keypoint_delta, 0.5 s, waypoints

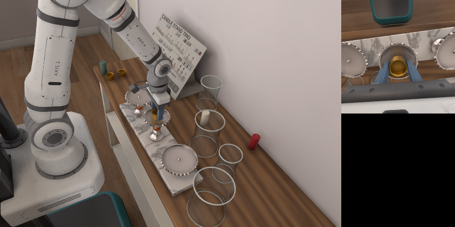R -12 695 707, 0 100 0, -46 0 89, 41. Base. Camera 865, 4 70 71, 100 -6 0

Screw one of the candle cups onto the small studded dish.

R501502500438500510562500491
